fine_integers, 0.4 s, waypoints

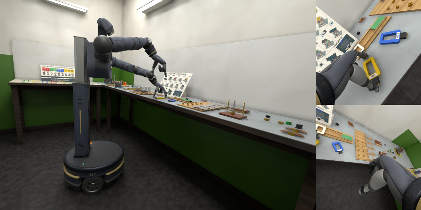R 454 -395 1038, 0 0 -100, 99 -14 0, 61, tips 15 -6 125, 15 97 126, 6 43 74, -10 41 66, -21 39 60. L 568 -99 841, 1 0 -100, -100 0 -1, 96, tips 15 12 123, 24 -106 124, 6 -107 125, -10 -40 66, -21 -40 59. Base. Camera 145 -1392 1025, 30 94 -19, 95 -29 8
45440,-39519,103784,23681,20600,47,6081,1509,-578,12459,1493,9684,12634,571,4323,7446,-966,4058,6631,-2094,3855,5968,56775,-9910,84102,-22159,22163,-55,9600,1505,1221,12292,2379,-10595,12399,647,-10651,12530,-955,-3984,6597,-2108,-3953,5918,0,0,0

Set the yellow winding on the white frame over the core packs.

45440,-39519,103782,23678,20600,47,6100,1523,-584,12459,1485,9979,12537,567,4324,7457,-968,4058,6645,-2069,3858,5971,56749,-9911,83403,-22162,22156,-72,9440,1505,321,12392,2379,-9795,12499,647,-10252,12529,-959,-3976,6593,-2058,-3958,5838,0,0,1
